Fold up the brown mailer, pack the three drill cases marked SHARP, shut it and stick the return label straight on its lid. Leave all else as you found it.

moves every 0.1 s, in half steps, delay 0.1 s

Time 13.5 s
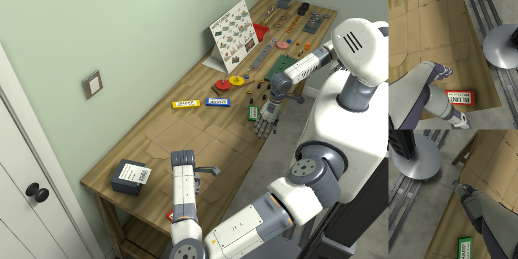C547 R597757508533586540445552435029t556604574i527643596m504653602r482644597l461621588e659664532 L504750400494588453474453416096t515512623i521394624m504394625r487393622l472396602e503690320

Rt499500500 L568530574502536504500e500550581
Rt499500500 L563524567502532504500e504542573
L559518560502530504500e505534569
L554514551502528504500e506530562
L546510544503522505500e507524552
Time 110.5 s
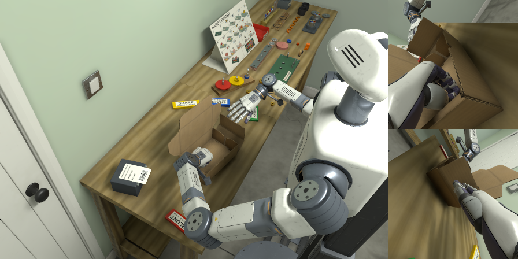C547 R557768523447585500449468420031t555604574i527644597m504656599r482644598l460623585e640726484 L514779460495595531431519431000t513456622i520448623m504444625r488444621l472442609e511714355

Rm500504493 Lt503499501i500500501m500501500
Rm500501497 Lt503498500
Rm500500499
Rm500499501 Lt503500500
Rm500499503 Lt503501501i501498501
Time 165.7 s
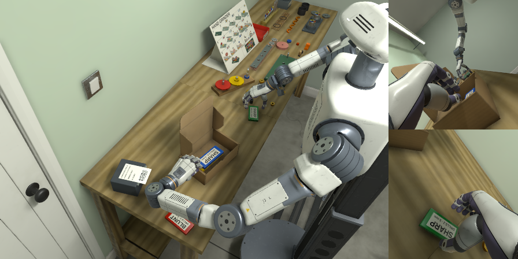C547 R581768545500600500400500508070t515504624i521589625m504589625r487590622l473590609e674675550 L508757439545563563450576459003t515462624i521445626m504444625r488444622l472441609e534715362

hold
hold
R500526500500506500500t500502500i500499500m500499500r500499500l500501500
R500550500499510501500t500508500i500496500m500498500r500494500l500496500
R500556497499508501500t500505500i500495500m500495500r500495500
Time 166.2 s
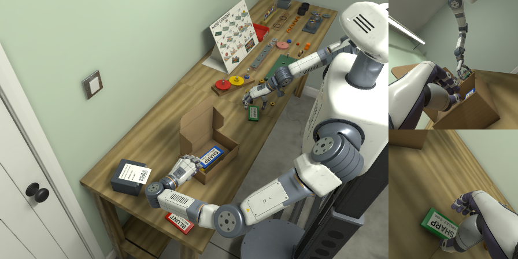C547 R581771545500600500401500511069t515505625i521589625m504589625r487589622l473590609e675677549 L508757439545563563449576459003t515462624i521445626m504444625r488444622l472441609e534715362

R499542499500504500500t500509500i500490500m500489500r500491500l499491500
R500526500t500511500i500488500m500488500r500488500l499488500
R500514500i500488500m500488500r500488500l500488500
Rt500505500i500495500m500495500r500495500l500495500
Rt500506499m500500499r500499500
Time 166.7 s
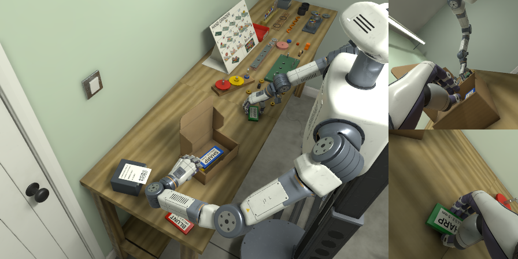C547 R581779545500600500401500513046t515515625i521576626m504576626r487576622l472574609e675687544 L508757439545563563449576459003t515462624i521445626m504444625r488444622l472441609e534715362

Rt501517497i500494499m500499499r500498499
R501502501t502527494i500489497m500495498r500497499
Ri500488497
R497478492t501527494i500484497m500491498l500497500
R490438478
R484406461500502500500t500526494
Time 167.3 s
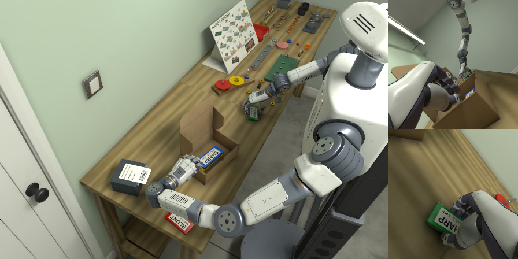C547 R581776544500600500401500514044t516517624i521576625m504576625r487576622l472573609e675687544 L508757439545563563449576459003t515462624i521445626m504444625r488444622l472441609e534716362

R480402450500506500500
R473424428499514499500
R463456403499526499500
R454476384500536500500
R449480374501540501500
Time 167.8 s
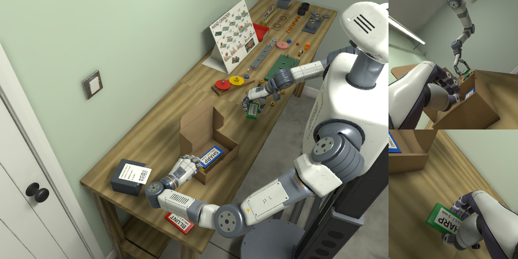C547 R574758526500600499404501527044t516517624i521576625m504576625r487576622l472571609e678692540 L508757439545563563449576459003t515462624i521445626m504444625r488444622l472441609e534716362

R449482374500542500500
R450482375500542500500
R449482377500540500500
R448484378501538499500e389588366
R435488386500528497500e384562383
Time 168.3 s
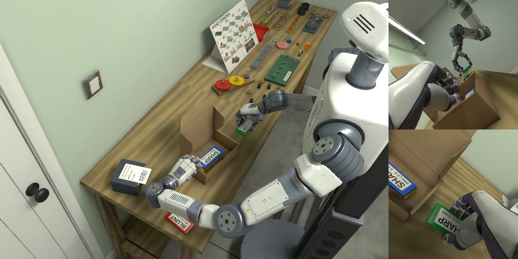C547 R561754494499600500420500560044t516517624i521576625m504576625r487576622l472571609e659730509 L508757439545563563449576459003t515462624i521445626m504444625r488444622l472441609e534715362

R418494397e383540403
R404502412e386524423
R398510428500500500500e393510440
R396518445e404500455
R397528462
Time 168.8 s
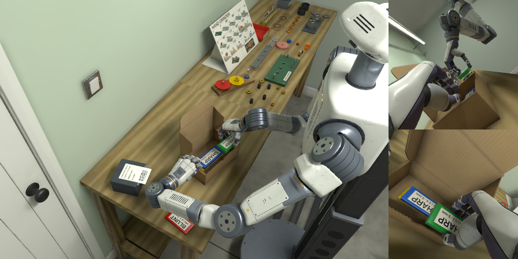C547 R538754471500600500426500567044t516517624i521576625m504576625r487576622l472571609e630740485 L508757439545563563449576459003t515462624i521445626m504444625r488444622l472441609e534715362

R412542481
R436562497e458494514
R464568508e479496532
R485558511e492496536
R498538506t499514498i500492499m500496500r500498500e501498525
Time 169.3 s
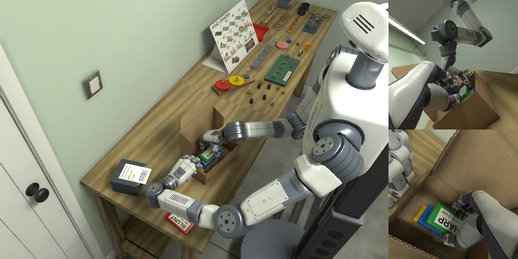C547 R521765467501600500426500567044t516517624i521576625m504576625r487576622l472571609e614738483 L508757439545563563449576459003t515462624i521445626m504444625r488444622l472441609e534716362

R500520503t501500500i500499500m500499500r500499500e502500515
Rt500498500i500502500m500502500r500502500l500502500
Rt500496500i500504500m500504500r500504500l500505500
Rt499491500i500510500m500510500r500510500l500515500
R501502501t499492500m500508500l500515500
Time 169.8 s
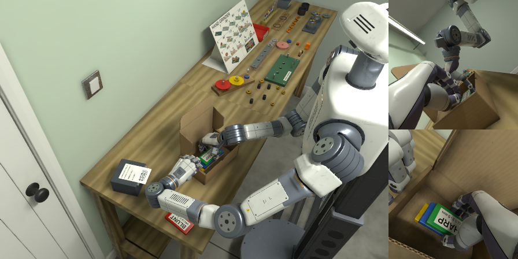C547 R521770468500600500426500567052t516513625i521579625m504579625r487579622l472575609e614738487 L508757439545563563449576459003t515462624i521445626m504444625r488444622l472441609e534716362

Rt500496500i500505500m500505500
hold
Rt500501500
R501476499
R503436497
R508402494502500507500t500511500i500489500m500488500r500489500l500489500
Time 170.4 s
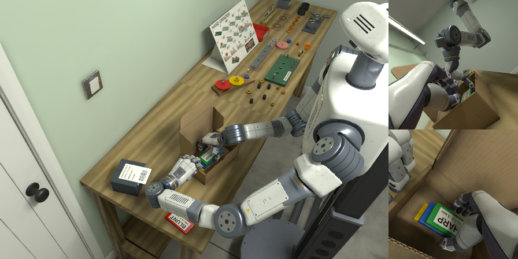C547 R521769468500600500426500567064t515507625i521586626m504586625r487586622l472589609e614738487 L508757439545563563449576459003t515462624i521445626m504444625r488444622l472441609e534716362

R515388489507500517500e492496503
R519384485511498526500t500505500i500494500m500498500r500495500l500495499e496498507
R519382485513498533500t500506499i500497499m500499499r500497500l500498499e498498509
R511384488510498531500t500503500i500498500m500498500e485496502
R491384492504498525500t500506499i500495499m500495499e461490495
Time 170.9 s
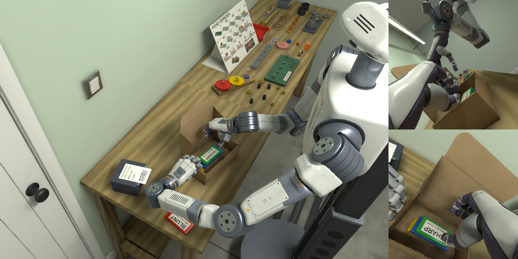C547 R524741466483598506426483566046t515517625i521576625m504579625r487577622l472579609e612737487 L508757439545563563449576459003t515462624i521445626m504444625r488444622l472441609e534715362

R471386496500498518500t500501500i500499500m500498500e438482488
R459386498497496516500t500499500e421474489
R448396507496496513500t500501500i500500501r500498500l500498500e411464507
R436416521496498510500t500507499i500496500m500498500e409452536
R423442538t500503500i500499500m500499500e423452541
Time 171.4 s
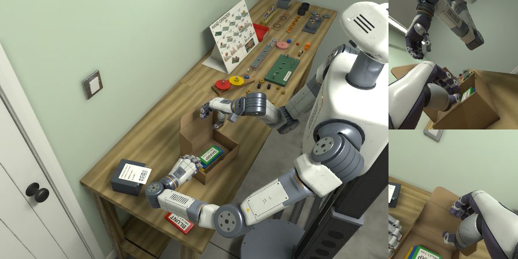C547 R516713465466594506429471564039t515520624i521574625m504575625r487575622l472577609e596732486 L508757439545563563449576459003t515462624i521445626m504444625r488444622l472441609e534715362

R407462554t500509499i500496499m500497500e441458533
R422480548t500497500i500501500m500499500e461472519
R459492525
R489498506500498503500t500494501
R501500499
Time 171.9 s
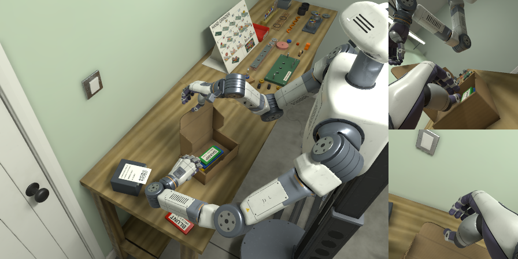C547 R498703475465593504429470564033t515524624i521572625m504572625r487573622l472575609e583722493 L508757439545563563450576459003t515462624i521445626m504444625r488444622l472441609e534715362

hold
R500506500r500497500l500497500 L500502500
R500530500501502499500t500507499i500497500m500499500 L499512501
R500554500t500505500i500496500m500496500r500495500l500495500 L500522500
R501556501t500505500i500493500m500490500r500494500l500494500 L501526501
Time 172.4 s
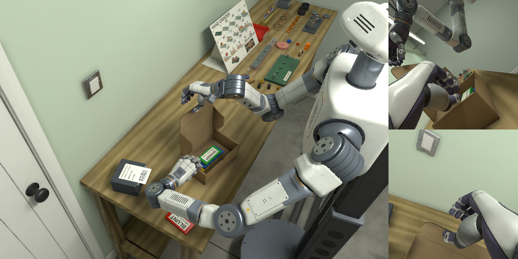C547 R498705475464593505429469564035t515522624i521572625m504572625r487571622l472573609e584723493 L508758439545563563450576459003t515462624i521445626m504444625r488444622l472441609e534716363

R503542500t500503500i500496500m500496500r500494500l500494500 L501528501
R501524499t500504500i500496500m500495500r500494500l501495500 L501532501
R500512500t500504500i500496500m500495500r500494500l501495500 L500536500
Rt500504500i500496500m500495500r500494500l500496500 L499526499499500501500
R499504501t500504500i500495500m500495500r500494500l500496500 L503522500m500503499
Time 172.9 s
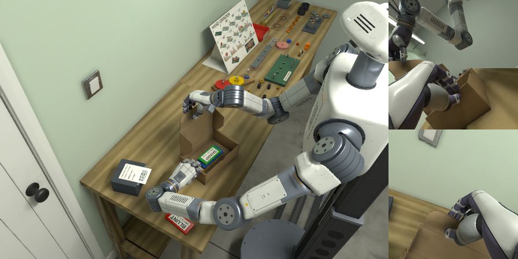C547 R499714475464593505429469564019t515529624i521564625m504563625r487562622l473565609e590727494 L508764439545563564450577460006t515462624i521441627m504442626r488444622l472441609e533716369

Rt499504500i500495500m500495500r500494500l500496500 Li500507498
Rt499504500i500495500m500495500r500494500l500496500 Li500508497m501506498
Rt500504500i500495500m500495500r500494499l500496500 Li500509497m501507498
Rt500504500i500495500m500495500l500496500 Li499510497m501508498
Rt500504500i500495500m500495500l500496500 Li499511497m500509498
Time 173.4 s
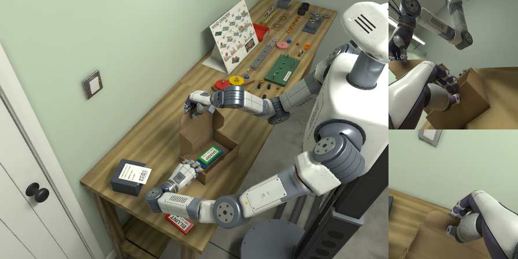C547 R499715475464593505429469564006t515535624i521557625m504555625r487553622l472558609e590727494 L507764439545562564449577461008t515463625i522439626m504440626r488444622l472441609e533715370

Rt500502500i500498500m500499500r501499500l500494500 Li499512497
Rt501512496i499495498m501498499r501498499 Li499512496m500510497
Rt503522491i499490495m501496497r501497499 Li499512496
Rt503528487i499488494m501494496r501496498l501498500 Li500513496
Rl502498499 Li500512496m501510496
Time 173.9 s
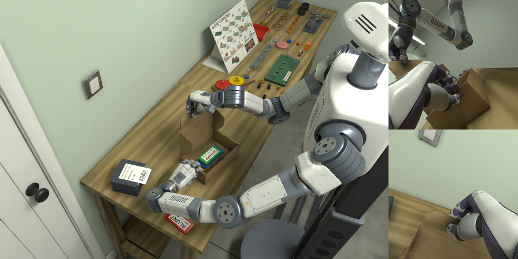C547 R499715474464593505429469564000t515538624i521552625m504552625r488551622l472553609e590727494 L508764439545562564449577461006t515463625i520441626m503442626r488444622l472441609e533716369

Ri499487495m500493497l502497499 Li500513496
R496498502i499486494 Li499513495m501510496
R500500497505500507500 Li499514495m501511496
R504502493512502513500i499487494
R508502491514502518500 Li499514495m501511496
R508504491514502518500e521508516 Lm501511495
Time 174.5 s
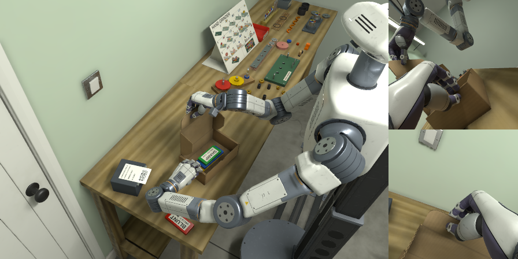C547 R500715474459591510431462562000t515539624i522552625m504551625r488551621l472553610e592728494 L508764439545562564449577461005t515463625i521443626m504443626r488444622l472441609e533716369

R506508490517500517500
R506510490517500517500 Li499514495
R508514488517500517500 Li499514494
R508518488517502517500 Lm501511495
R509530490520502523500 Lm501511495
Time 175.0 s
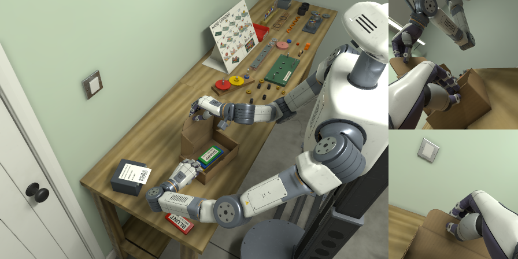C547 R503715471445581521438443555000t516539624i522553625m504551625r488551621l472554610e598730498 L508764440545562564449577461004t515463625i522444625m504444626r488444622l472441609e533716369

R511542488523502526500 L500524497
R508556488523502523500 Li498513495
R508566488517502517500t501518493i498488495m500494497r500497498 Lm500510495
R515576484506502505500t500505499i499495499m500497499r500498499l500498499e531512498
R523576475498502496500t500497500i500501500m500500499r500500499l500503500e531512490
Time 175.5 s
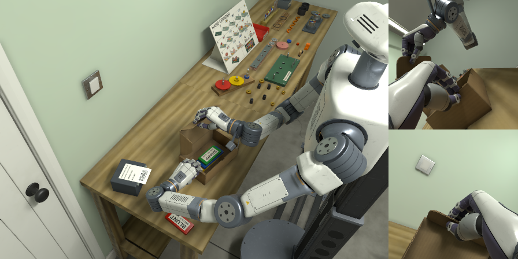C547 R507722467430563534452423543000t516540623i522553625m503554626r487554622l473553609e606733500 L508764440545562564449577461003t515463625i520445625m505445625r488444622l472441609e533715370

R525578474495502493500t501498499i501505500m501501499r500502500l499507501e530512484
R523588477t501504498i500500499m501495498r501496499l500503501e532512485 Li500512495
R511580488t501506498i500502500m501493498r501495498l500502500
R500564497t501500499i500509500m500501498r501504499l501507499 Li500512496
R493538502t500481500i500517500m500518498r500517500l499521499
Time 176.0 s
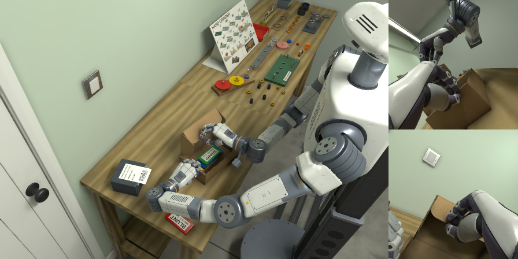C547 R513738462431564534451424544005t516536623i522556625m504557626r488556622l473558610e613735497 L508764440545562564449577461003t515463625i521445625m504444625r488444622l472441609e533716370

R492522503t500478501i499522500m500527498r500521500l500522500
Rt499483500i499517500m500523498
R496500499m500510500r500511499l500508500
R504476493496500496500t500497500m500500501l500504500 Li499513495
R510450485494500492500m500496501
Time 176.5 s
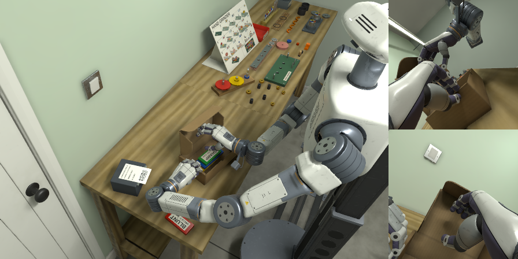C547 R513741462432565534451426545055t515513624i521580625m504585624r488580622l473582610e614736497 L508764440545562564449577461004t515463625i521444626m504444625r488444622l472441609e533715369

R509432487486500482500m500497501e488502484
R501424496479500476500e475498477
R484410512473498476500e458492478
R465402530470494479500e442486483
R450412544465492479500e433480488 Li499513495
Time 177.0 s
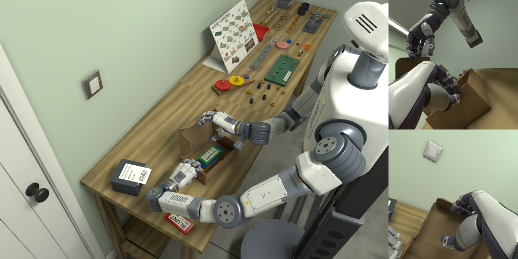C547 R515721461443580520439443555053t515512624i521581625m504581625r488582621l473584610e609735492 L508764440545562564449577461004t515463625i521444626m504444625r488444622l472441609e533715370

R443434551462494477500e431474490
R442468550460496473500e440474492 Li499513494
R446502546463496472500e451474510
R457532536467498474500e465476536
R466546529472500475500e476478548 Lm500511496
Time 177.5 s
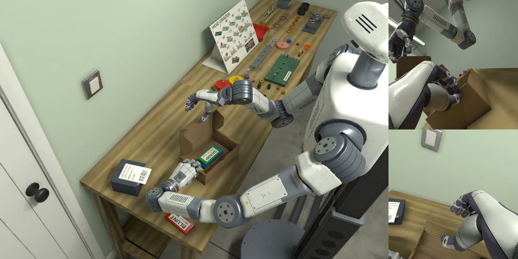C547 R503711471462592489428478565054t515513624i521581625m504581625r488582621l473584610e593729491 L508764440545562564449577461004t515463625i521445625m504444625r488444622l472441609e533715369

R480536517483500483500e488486535
hold
Rt499501500
Li499512496
Rt498501500 Lm501510495
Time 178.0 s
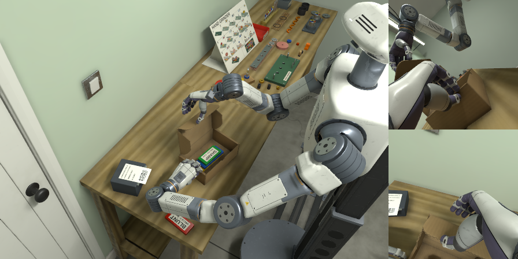C547 R501717473471594480426491567054t516512624i521581625m504581625r488582621l473584610e590726498 L508764439545562564449577461003t515463625i521445625m504444626r488444622l472441609e533716369

hold
hold
R490506502
R489508503t498502500
hold
hold
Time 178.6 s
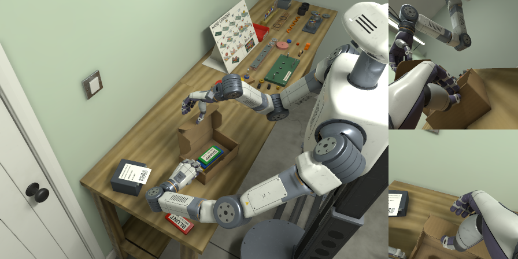C547 R500717474471594480426491567055t515511624i521581625m504581625r488582621l473584610e590726498 L508764439545562564449577461004t515463625i521444625m504444626r488444622l472441609e533716369

hold
R488490508497500497500e485486516
R481482512495500493500t500503500e471472533 Lm501511494
R473494521489500488500e468466539
R472518523485500484500e478470537
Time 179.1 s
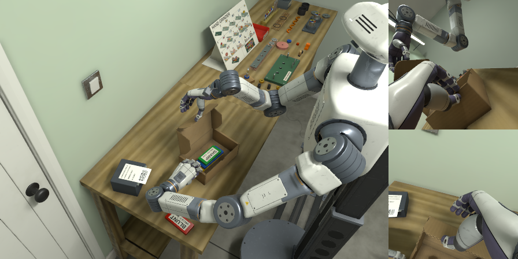C547 R499715475474594478426495567054t514512624i521581625m504581625r488582621l473584610e587723501 L508764440545562564449577461004t515463625i521444625m504444625r488444622l472441609e533716369

R482540514485500484500e494478540
R500552497486500485500e505486539
R512550487489500488500e512492535 Li499513495
R517538481492500491500e510494528
R523524475e511496523
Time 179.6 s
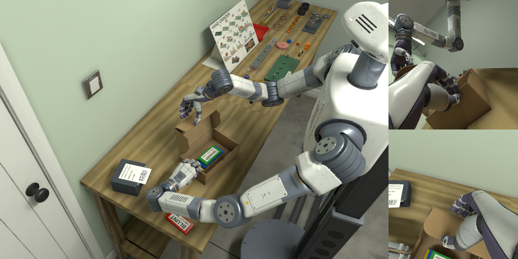C547 R499724475485593467426512567054t515512624i521581625m504581625r488582621l473584610e586719510 L508764440545562564449577461004t515463625i521444625m504444625r488444622l472441609e533715369

R528518469501500501500t500503500i500499500m500499500l500496500e513504512
R533528465506500505500t500503500m500499500l500497500 Lm500511495
R535540464509500508500t501508500i500496500m500497500l500495500
R532548464513500509500t501518498i500491499m500495499r500498500
R529550467516498506500t502528495i499486498m500493498r500497500l500501500
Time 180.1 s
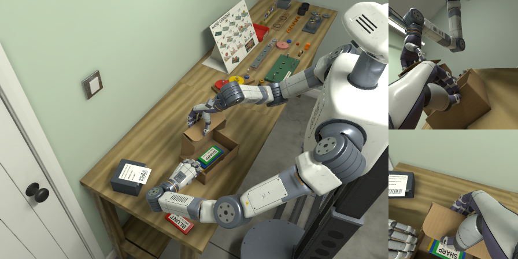C547 R507729468483594470426508567056t515510625i521581625m504582626r488583621l473580610e591721513 L508764439545562564449577461004t515463625i521444625m503444625r488444622l472441609e533716369

R525558469514498496500t502531493i499486498m500492498r500496500l499501500
R522564472509500487500t502527495i499488499m500494499
R522566472513500488500t501522496i499490499m500494500r500497500l499500500
R521560473522500496500t501516498m500493500r500498500 Lm501510496
R509536484518500500500t499500500i500497500r500499500
